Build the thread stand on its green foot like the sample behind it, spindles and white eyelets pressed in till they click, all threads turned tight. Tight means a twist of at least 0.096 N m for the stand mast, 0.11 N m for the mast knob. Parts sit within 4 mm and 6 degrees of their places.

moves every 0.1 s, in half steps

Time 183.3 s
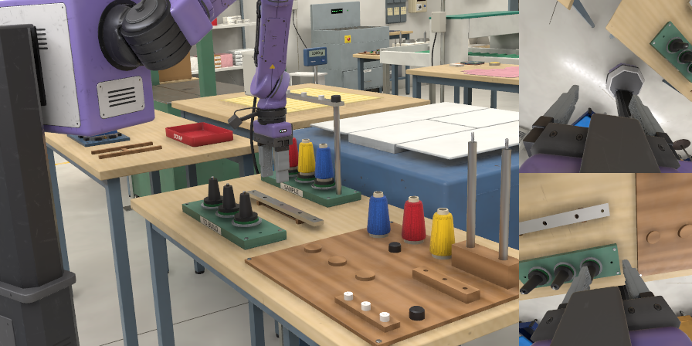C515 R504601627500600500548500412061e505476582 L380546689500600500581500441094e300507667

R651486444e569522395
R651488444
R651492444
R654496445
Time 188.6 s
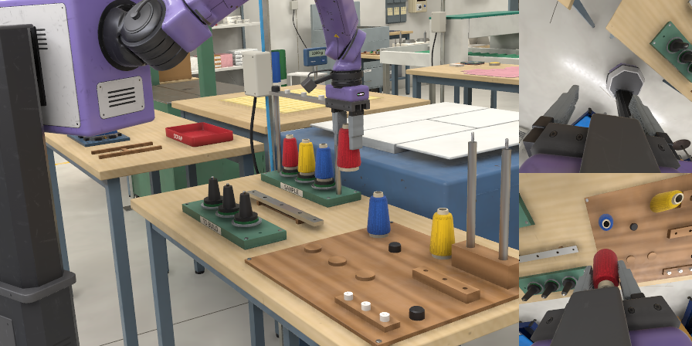C515 R540580611500600500548500413045e517476547 L380546689500600500581500441094e301507667

R364464577e462450562
R366472586e461458576
R368480592e461466586
R372488596e459476595
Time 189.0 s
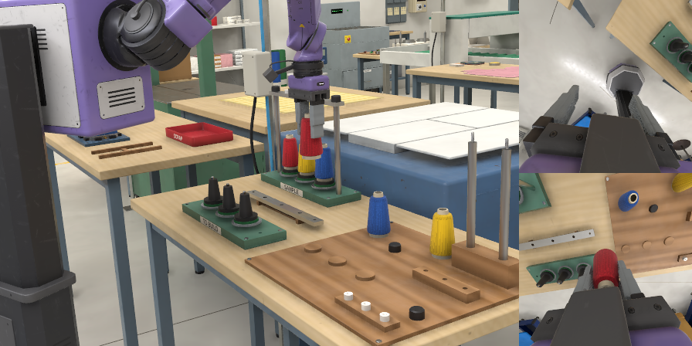C515 R520576623500600500548500412045e511469557 L380546689500600500581500441094e301507667

R374494602e456484601
R377502605e453494608
R379506608e449504609
R381512610e448512610
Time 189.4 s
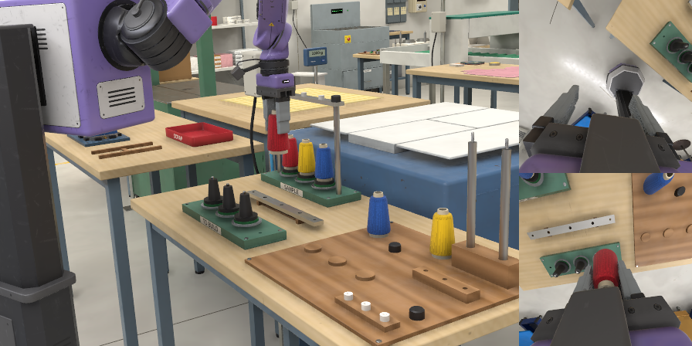C515 R503576638500600499548499412045e504467572 L380546689500600500581500441094e301507667

R381518610e443520608
R381522610e441528608
R382528609e437538606
R381536604e432546604
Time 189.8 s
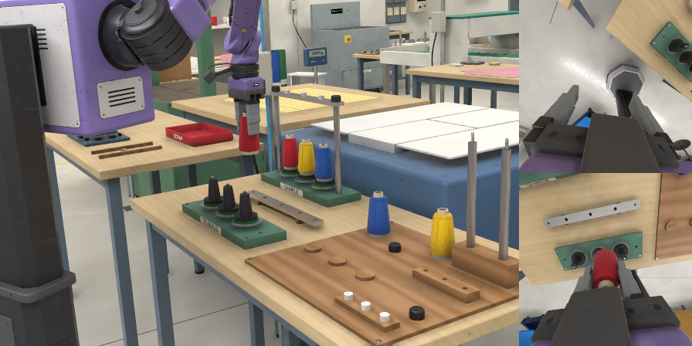C515 R485579654500600499548499413045e495470588 L380546689500600500581500441094e301507667

R382544602e429554599
R384556595e428564595
R389568585e430574588
R409572566e440572572
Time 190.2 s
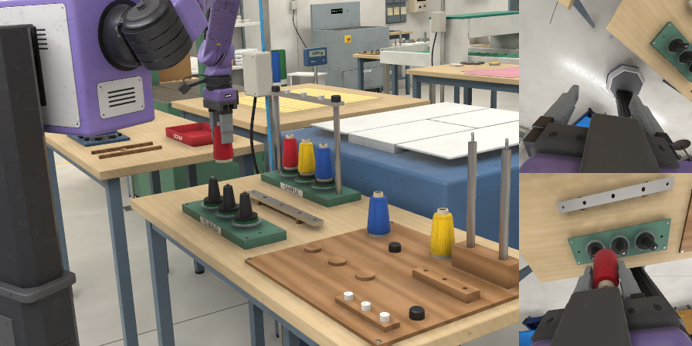C515 R469587668500600499548499413045e485479603 L380546690500600500581500441094e301507667

R434570546e456564554
R462550526
R482530512
hold
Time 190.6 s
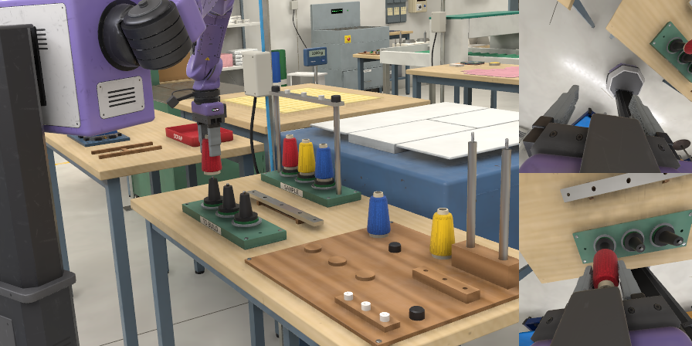C515 R462595672500600500549500413045e479487609 L380546690500600500581500441094e301507667

hold
hold
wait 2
R502520499
R502540499
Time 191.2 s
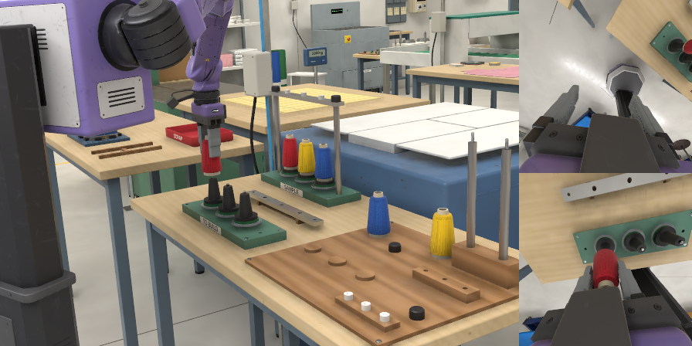C515 R462595672500600500548500413045e479487609 L380546690500600500581500441094e301507667

R502568499
R500582500
R500580500
R500568500
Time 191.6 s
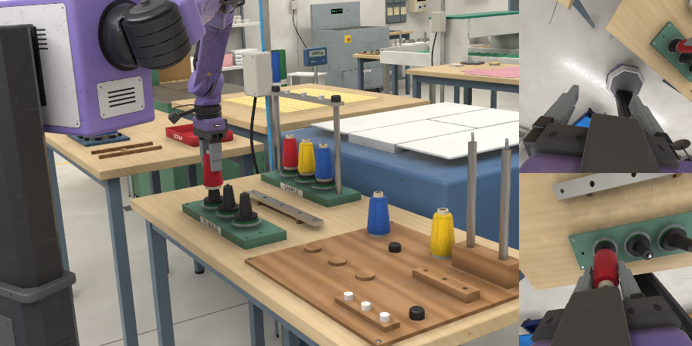C515 R462606672500600500548500413045e478494612 L380546690500600500581500441094e301507667

R500544500
hold
hold
hold
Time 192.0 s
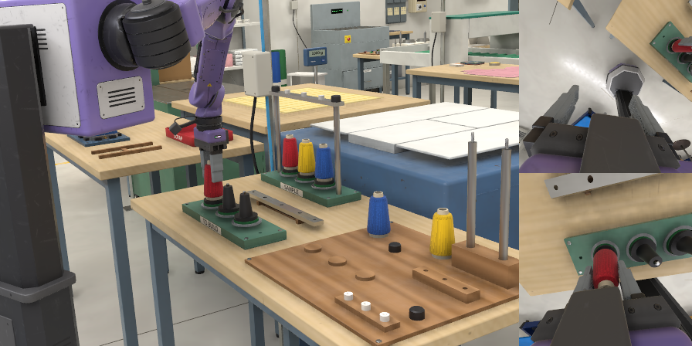C515 R462611672500600500549500413045e477498614 L380546689500600500581500441094e301507667

hold
R499500498499500498514
hold
hold
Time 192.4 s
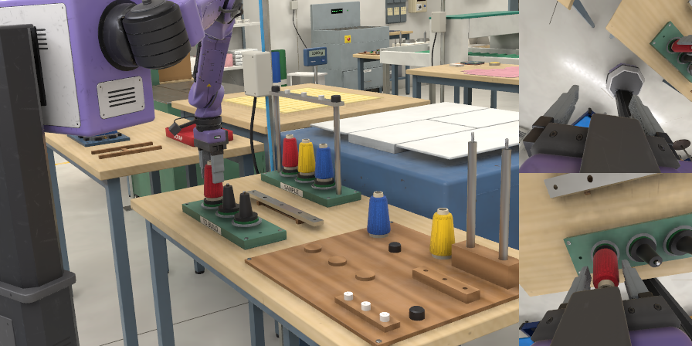C515 R462611672500600500549500413059e477498614 L380546689500600500581500441094e301507667

R500500500500500500500
R500496500
R500470500e511480491
R502440499
R502416499
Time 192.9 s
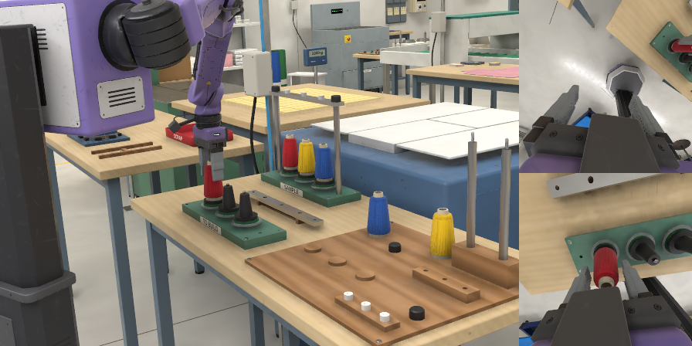C515 R462609672500600500549500413059e477496613 L380546690500600500581500441094e301507667

R508408494
R526416479
R554430459
R582446436e560436441
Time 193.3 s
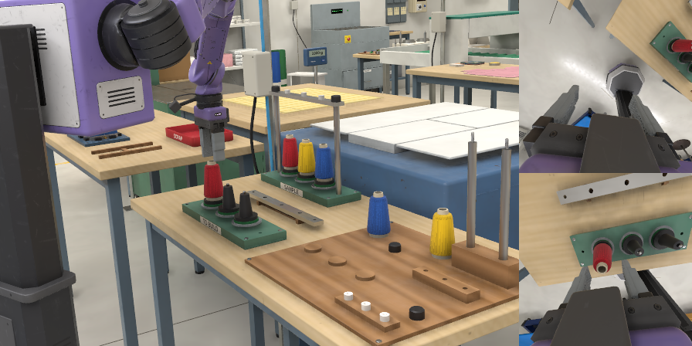C515 R465596670500600500549500413059e480486609 L380546690500600500581500441094e301507667

R606460419e574442429
R620472407e581452422
R627482402e580460417
R627488399e577468414
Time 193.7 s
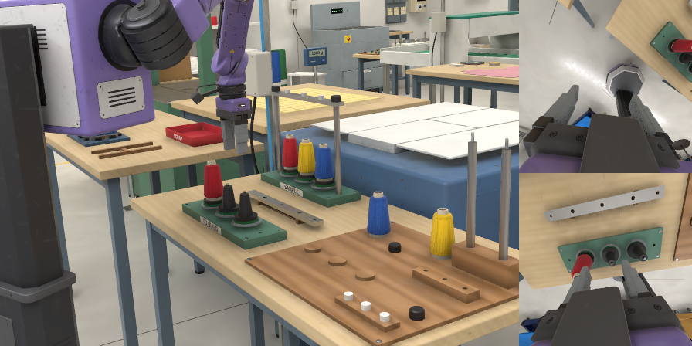C515 R481591658500600500548500413059e491478598 L380546689500600500581500441094e301507667

R627492399e574476414
R627496399e572482411
R628498398e568488409
R628500398e565496406
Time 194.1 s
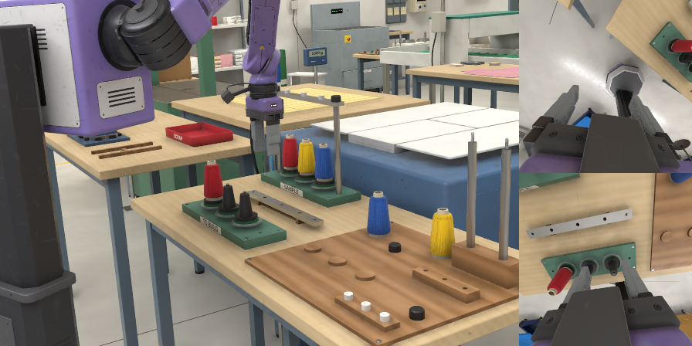C515 R500590644500600500549500413059e502475585 L380546690500600500581500441094e300507667

R628502398e561502404
R628504398e555508403
R628506398e551514404
R628508398e548520404
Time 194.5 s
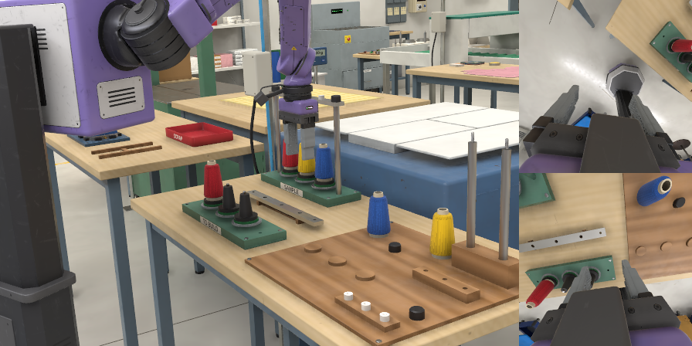C515 R519590629500600500549500413059e511475570 L380546689500600500581500441094e300507667

R627510399e544526405
R628512401
R630514400
R628516401
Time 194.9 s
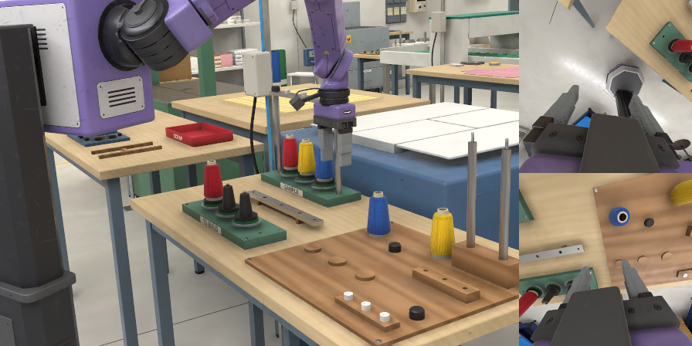C515 R538591614500600500549500413059e518479557 L380546689500600500581500441094e300507667

R627516399e527544422
R628518401e525550426
R628522398
R627526399
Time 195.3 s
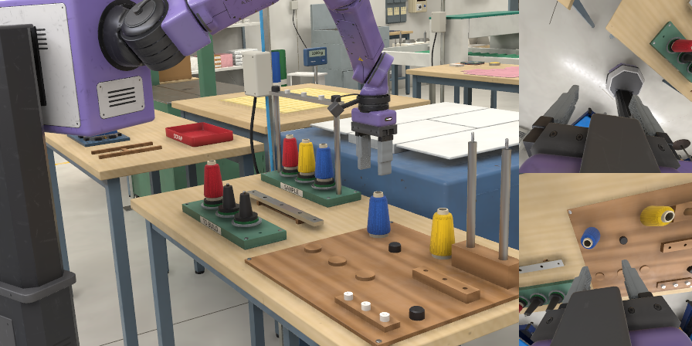C515 R557594600500600500549500413059e522486545 L380546689500600500581500441094e300507667

R627530399
R625534403
R620542407e516572485
R599548422
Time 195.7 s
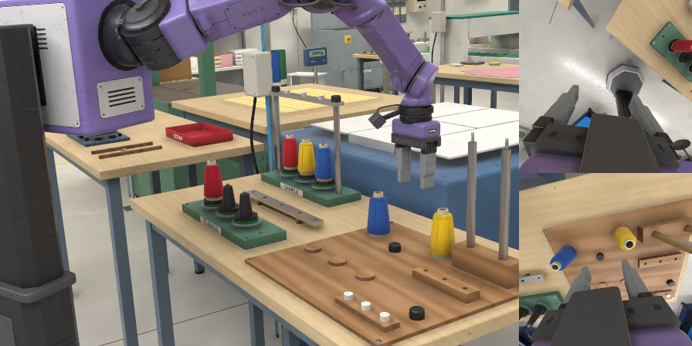C515 R576599586500600500549500413059e524495541 L380546689500600500581500441094e300507667

R574550439
R547538462
hold
hold
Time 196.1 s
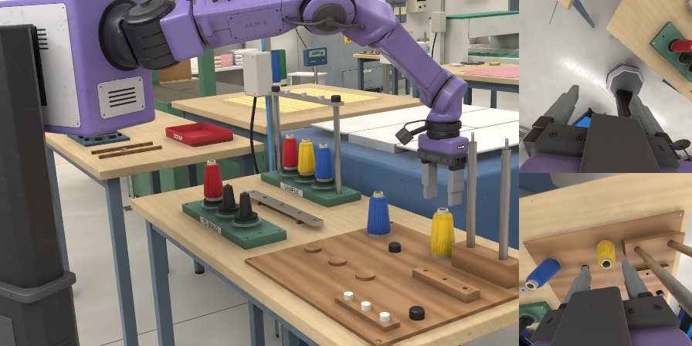C515 R585605578500600499549500413059e526503542 L380546689500600500581500441094e301507667

hold
hold
hold
hold
R500520500
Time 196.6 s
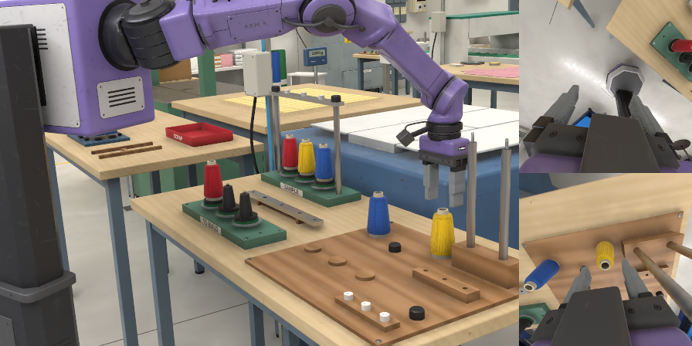C515 R586605578500600499549499413059e526504542 L380546689500600500581500441094e301507667

R498540501
R498570501
R498586501
R500584500
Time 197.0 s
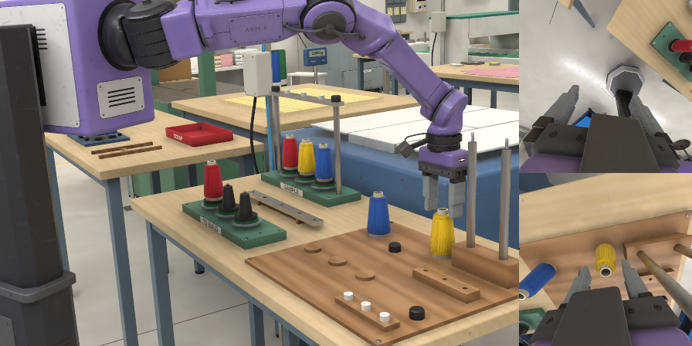C515 R586613578500600499549499413059e527508545 L380546689500600500581500441094e301507667

R500568500503500500500
R500542500
hold
hold
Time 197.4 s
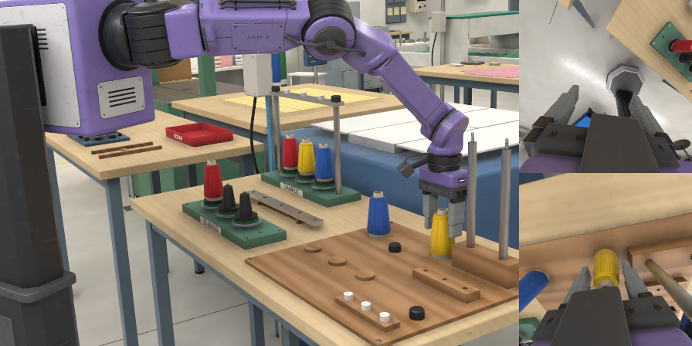C515 R586621578500600500549500413059e527514548 L380546689500600500581500441094e301507667

R500502500500500500460
R500500500500500500460
R500500500500500500460
R500500500500500500490
R500500500500500500490
R500500500500500500490
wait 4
